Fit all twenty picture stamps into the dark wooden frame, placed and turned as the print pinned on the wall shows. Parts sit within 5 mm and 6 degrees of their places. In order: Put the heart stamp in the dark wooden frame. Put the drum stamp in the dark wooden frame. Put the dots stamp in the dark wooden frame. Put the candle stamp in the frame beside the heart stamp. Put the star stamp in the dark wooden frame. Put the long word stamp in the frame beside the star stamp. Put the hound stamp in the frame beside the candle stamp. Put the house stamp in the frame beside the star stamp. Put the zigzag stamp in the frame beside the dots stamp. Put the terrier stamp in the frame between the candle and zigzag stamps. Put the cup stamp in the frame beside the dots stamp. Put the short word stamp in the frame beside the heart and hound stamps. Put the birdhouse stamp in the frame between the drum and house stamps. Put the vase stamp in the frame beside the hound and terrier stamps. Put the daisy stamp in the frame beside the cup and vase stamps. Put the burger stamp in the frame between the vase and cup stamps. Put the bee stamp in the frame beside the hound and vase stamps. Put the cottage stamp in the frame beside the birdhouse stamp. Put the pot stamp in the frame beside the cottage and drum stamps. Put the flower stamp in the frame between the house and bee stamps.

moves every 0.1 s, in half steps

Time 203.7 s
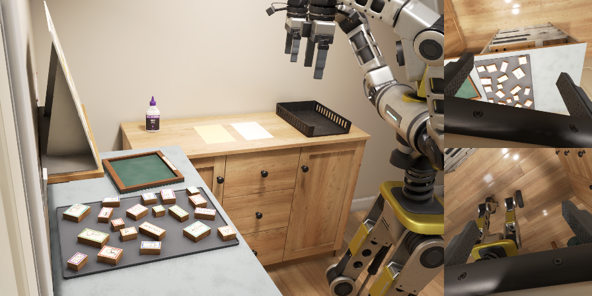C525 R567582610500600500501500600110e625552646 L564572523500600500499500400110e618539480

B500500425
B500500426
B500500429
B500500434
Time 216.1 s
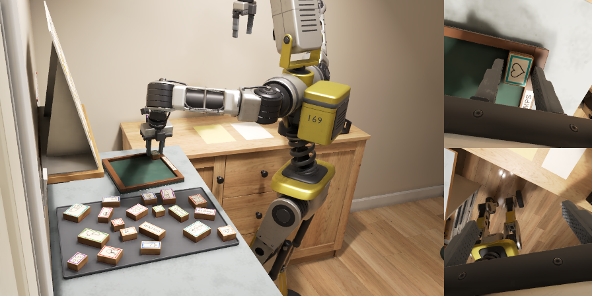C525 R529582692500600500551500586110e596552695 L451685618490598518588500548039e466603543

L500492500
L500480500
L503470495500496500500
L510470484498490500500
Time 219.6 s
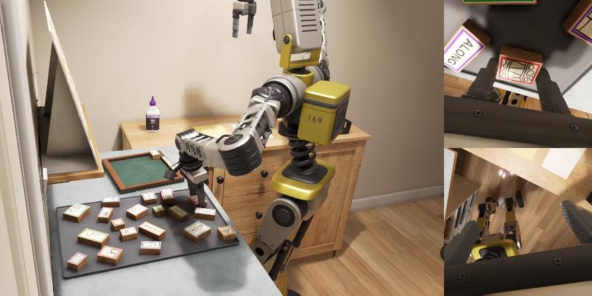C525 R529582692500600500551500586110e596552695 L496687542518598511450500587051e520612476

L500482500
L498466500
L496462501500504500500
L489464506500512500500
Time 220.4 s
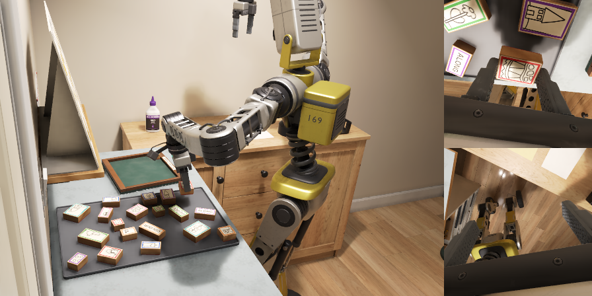C525 R529582692500600500551500586110e596552695 L483676546520598503483500599051e504608482

L395500541502584500500
L393500540502586500500
L393500540500586502500e418476585
L395502541500584502500e430474587
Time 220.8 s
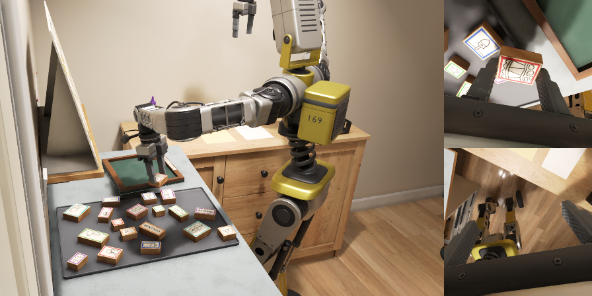C525 R529582692500600500551500586110e596552695 L460676556519598490547500589051e483603500

L400502538502580502500
L411504532502572502500
L436508523500554502500
L461510512500532502500
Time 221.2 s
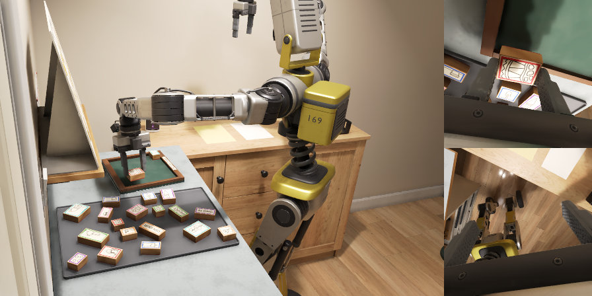C525 R529582692500600500551500586110e596552695 L441677563511598482585500553051e473601516

L481506504500516500500
L494504501
hold
hold
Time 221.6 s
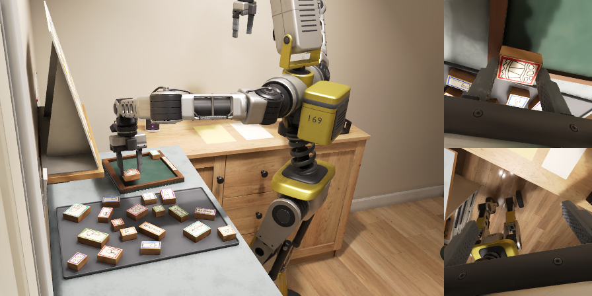C525 R529582692500600500551500586110e596552695 L439678564510598482588500547051e472601518

hold
hold
hold
L502500498
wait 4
L500504500500498500500
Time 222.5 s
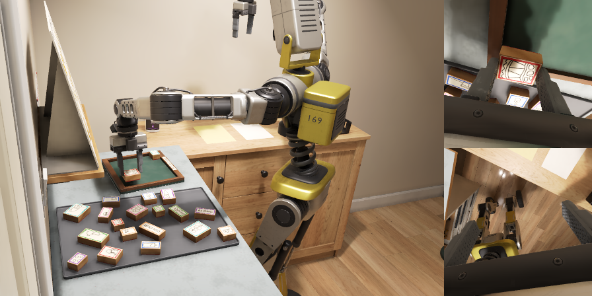C525 R529582692500600500551500586110e596552695 L439679564510598482588500547051e472601518

L500512500
L500520500
L500524498
L499524496
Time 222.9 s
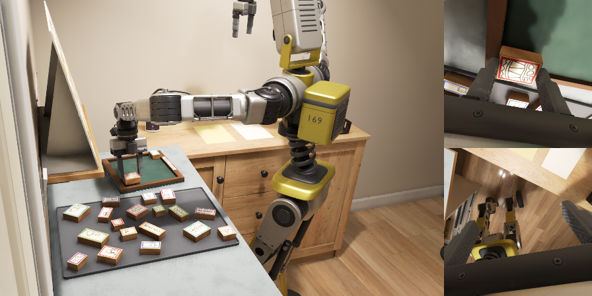C525 R529582692500600500551500586110e596552695 L439682564510598482588500548051e472603518

L498518498
L500510500
L500504500
hold
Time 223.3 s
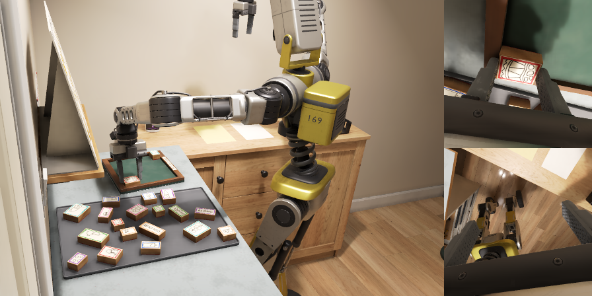C525 R529582692500600500551500586110e596552695 L439685563510598482588500548051e472604519

hold
L500500500500500500510
L500500500500500500509
hold
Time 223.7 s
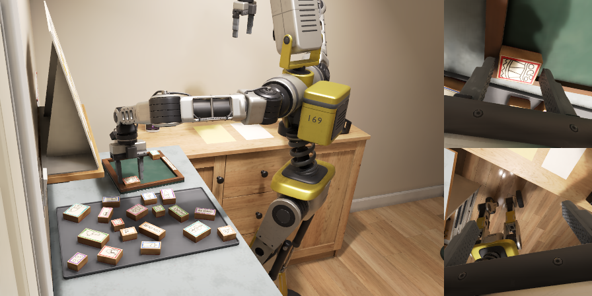C525 R529582692500600500551500586110e596552695 L439685563510598482588500548060e472604519

hold
L500498500
L500486500
L500472498
L499466487503492503500
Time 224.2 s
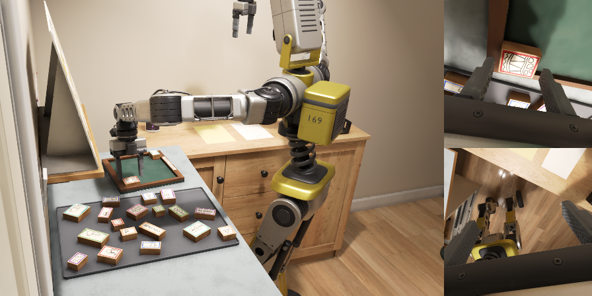C525 R529582692500600500551500586110e596552695 L439681563510598482587500549060e472603518

L496468471507480506483
L490478441512462509500
L486486411517442516500
L485492388520428523500
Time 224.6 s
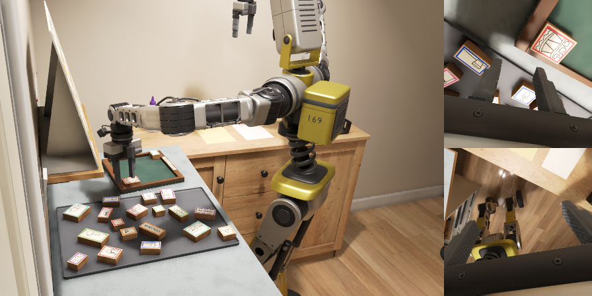C525 R528582692500600500551500586110e596553695 L436677547504600495565501576043e480603503

L481498377519422527500
L480500373516418530500
L481500371509418533500
L481500371503418535500
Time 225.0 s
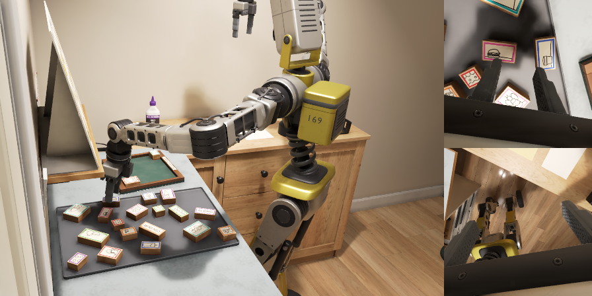C525 R529582692500600500551500586110e596553695 L432676519480598501508500600043e501607484

L480500373499418535500e571520466
L480502373493418533500
L480502373487418532500
L483506371481418531500
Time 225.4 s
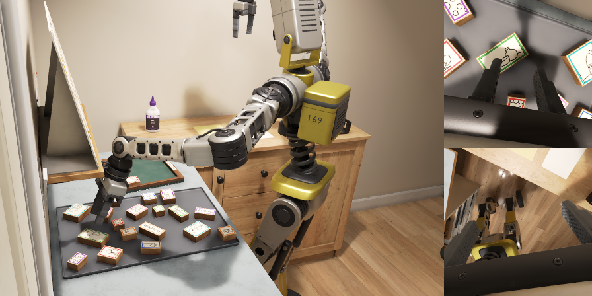C525 R529582692500600500551500586110e596552695 L427677491462590476448501585043e513610478

L482508373480418528500
L481510381477422522500
L482510396476430517500
L487508426479450512500
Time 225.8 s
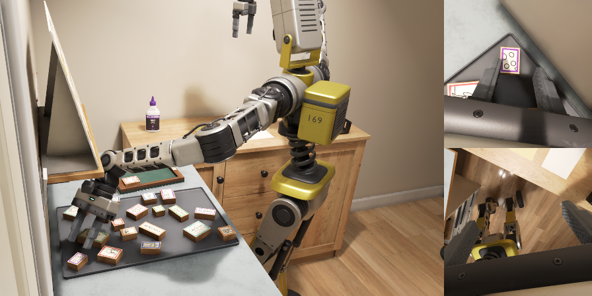C525 R528582692500600500551500586110e596552695 L423679466471577443411500545043e506608481

L494506454487470505500
L496502479494484501500
hold
L500500502
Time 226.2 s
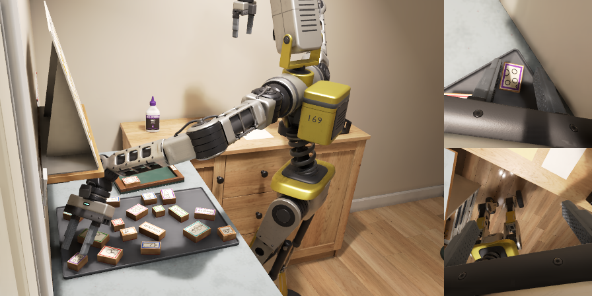C525 R529582692500600500551500586110e596552695 L423679462476574438407500536043e500608484

hold
hold
hold
L504514499
L506526499
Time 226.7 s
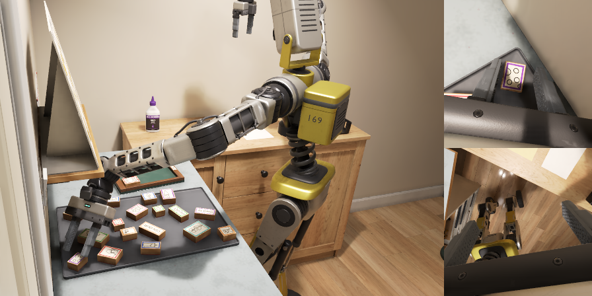C525 R529582692500600500551500586110e596552695 L423681462476574437407500536043e500608484

L504530499500498500500
L500526500
L500516500
hold
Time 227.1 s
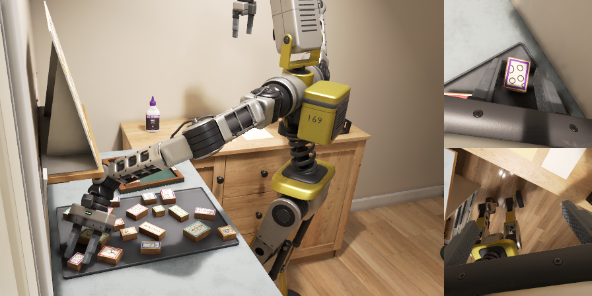C525 R529582692500600500551500586110e596552695 L424686462477574437406500535043e498608486

hold
L500498500500500500478
hold
hold
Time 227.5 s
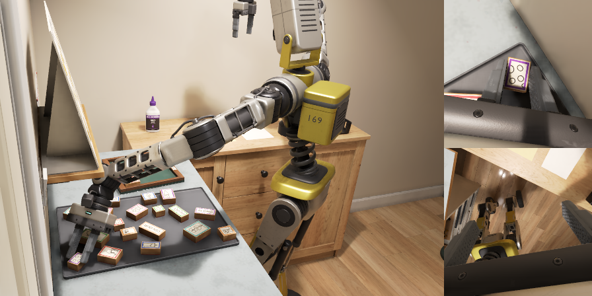C525 R529582692500600500551500586110e596552695 L424686462477574437406500535030e498608486

hold
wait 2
L500484500
L500466502
L501460506500504500500
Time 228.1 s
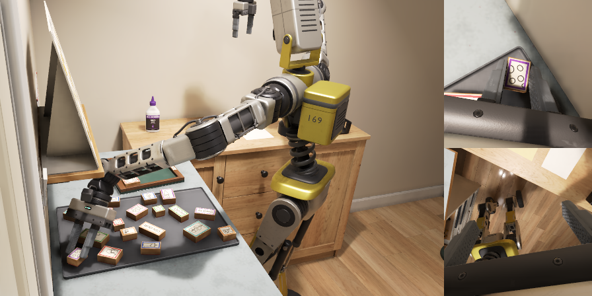C525 R529582692500600500551500586110e596552695 L424681462476574438407500536030e500608485

L499464516500508500500
L497474540500520500500
L495484571500532500500
L493490599500546500500
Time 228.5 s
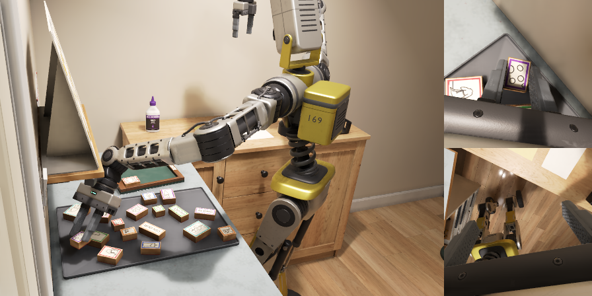C525 R529582692500600500551500586110e596552695 L423676474465574443415500553030e504608482

L493498617500556500500
L491500625500560500500
L491500627500560500500
L491500627502560500500
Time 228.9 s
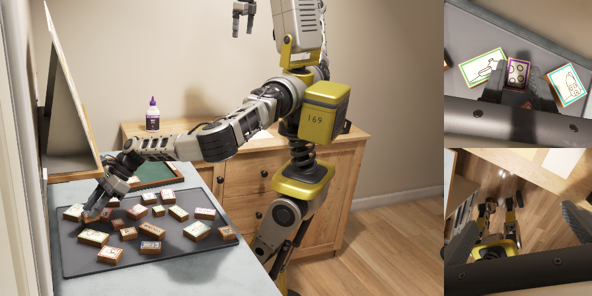C525 R529582692500600500551500586110e596552695 L422675502443574464447500585030e506608481

L491502627502560500500
L491502627500560500500
L491500627500560500500
L491498627500560500500
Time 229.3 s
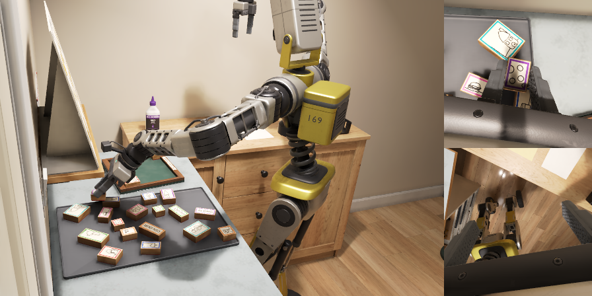C525 R529582692500600500551500586110e596552695 L420675530433574493490500600030e502607483

L493500627500560498500
L491500627502560500500
L491500625502560500500e454496533
L493500625500560500500e448492540
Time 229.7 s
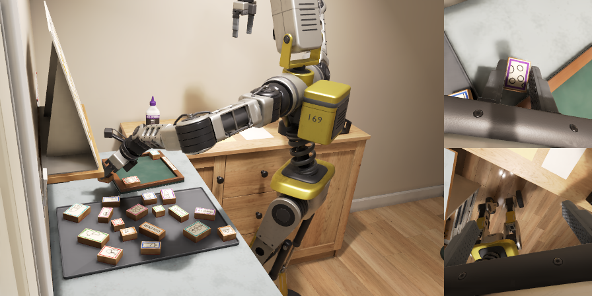C525 R529582692500600500551500586110e596552695 L418676558438574524536500593030e493607489

L491498627500560500500e444490549
Re500500498 L491500625500560500500e442488559
L492502623500560500500
L492502615500556500500
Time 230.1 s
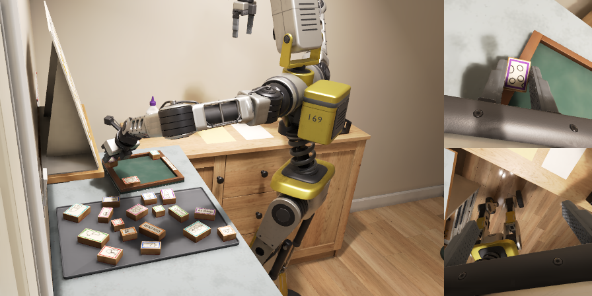C525 R529582692500600500551500586110e596552695 L417676586455575549573500568030e480605503

L494504603500548500500
L496504575500536500500
L498506547502524500500
L499506522502512500500
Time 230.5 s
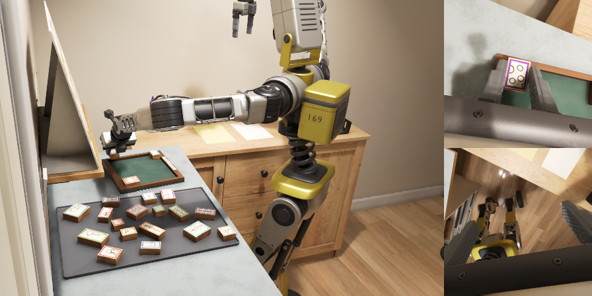C525 R529582692500600500551500586110e597552695 L416677600468574559587500549030e473605515

L501504506
hold
hold
L500504498
L500508498
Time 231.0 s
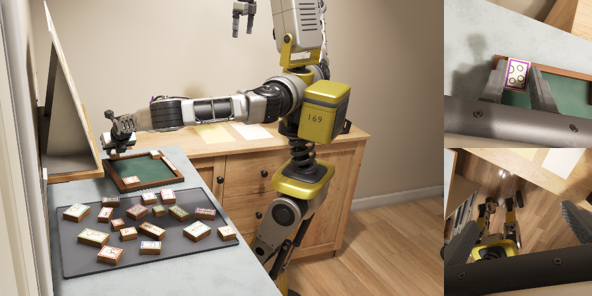C525 R529582692500600500551500586110e597552695 L416678601468574559588500548030e473606516

L500514498
L500520500
L498524502
L496524501
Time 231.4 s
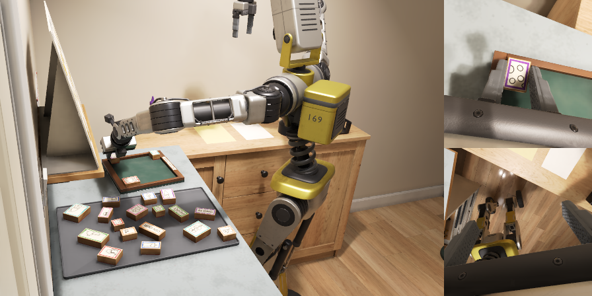C525 R529582692500600500551500586110e596552695 L416682600468574559588500548030e472608517

L498518502
L500510500
hold
hold
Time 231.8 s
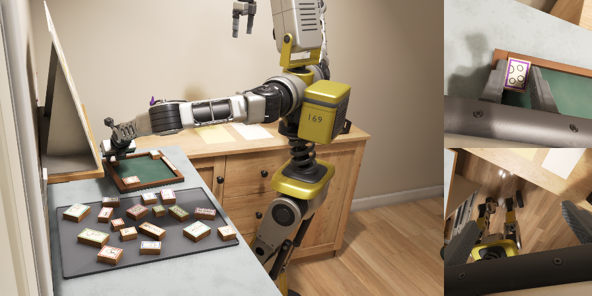C525 R529582692500600500551500586110e596552695 L416684601468574559588500548030e472610518

hold
L500500500500500500510
L500500500500500500509
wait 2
L500498500
